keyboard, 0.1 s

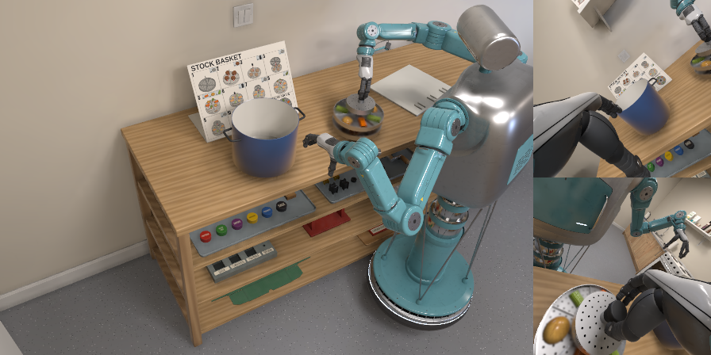R 409 1113 1609, 0 100 0, -14 0 -99, 42, tips 15 18 125, 24 75 125, 6 76 125. L 197 1036 1135, -20 94 28, 56 34 -76, 96, tips 15 12 123, 21 -106 124, 4 -106 125. Base. Camera 2128, 2 70 71, 100 -3 0

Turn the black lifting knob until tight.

R> d1 r1 q1 x1
